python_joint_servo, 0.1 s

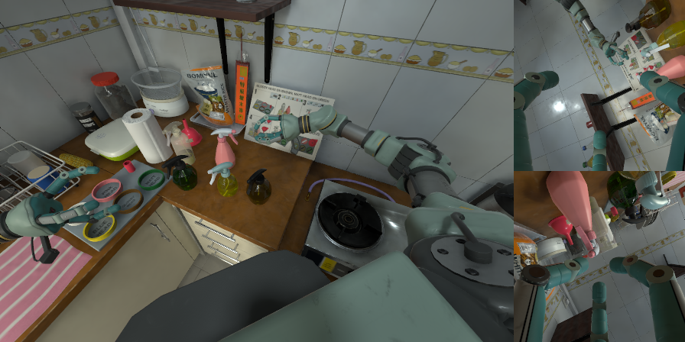R joints 53 54 -58 75 -58 52 56, 630 -259 220, 49 80 -34, -34 53 78, 29, tips 0 -23 146, 19 11 146, -19 11 146. L joints 39 62 -47 94 -40 72 67, 468 207 299, 9 -100 0, 0 0 -100, 103, tips 0 60 146, 51 -30 147, -52 -29 147. Torso joints 500. Base. Head -22 49. Camera 98 -30 673, 61 -25 -75, -38 -92 0
right.servo_j([0.925, 0.943, -1.010, 1.311, -1.013, 0.903, 0.984])
right.gripper.move(0.029)
right.move_thumb(0.000, -0.023, 0.146)
right.move_index(0.019, 0.011, 0.146)
right.move_middle(-0.019, 0.011, 0.146)
left.servo_j([0.677, 1.077, -0.823, 1.633, -0.700, 1.250, 1.161])
left.gripper.move(0.103)
left.move_thumb(0.000, 0.060, 0.146)
left.move_index(0.051, -0.030, 0.147)
left.move_middle(-0.052, -0.029, 0.147)
torso.move(0.500)
base.move(0.000, 0.000, 0.000)
head.move(-0.390, 0.850)

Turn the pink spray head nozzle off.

right.servo_j([0.803, 0.721, -0.804, 0.999, -0.843, 1.065, 0.489])
right.gripper.move(0.030)
right.move_index(0.020, 0.012, 0.146)
right.move_middle(-0.020, 0.012, 0.146)
left.servo_j([0.677, 1.077, -0.822, 1.633, -0.699, 1.251, 1.160])
